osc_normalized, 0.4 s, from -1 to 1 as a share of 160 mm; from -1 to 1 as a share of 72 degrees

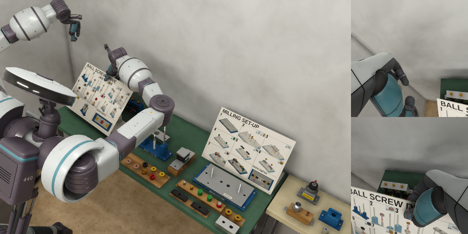R 764 321 1051, -32 55 -77, 90 -8 -44, 0, tips 22 50 152, 28 67 154, 5 64 153. L 767 553 1232, 1 0 -100, -84 -54 -1, 16, tips 24 -33 133, 25 -84 135, 9 -54 93. Base. Camera -432 -896 2150, 66 40 -63, 56 -83 6

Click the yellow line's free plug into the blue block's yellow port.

[-0.005, -0.001, -0.028, -0.006, -0.046, 0.000, 1.00, 0.000, 0.000, 0.000, 0.000, 0.000, 0.000, 0.000, 0.000, 0.000, 0.000, 0.000, 0.000, 0.000, 0.000, 0.000, 0.73, 0.000, 0.000, 0.000, 0.000, 0.000, 0.000, 0.000, 0.000, 0.000, 0.000, 0.000, 0.000]
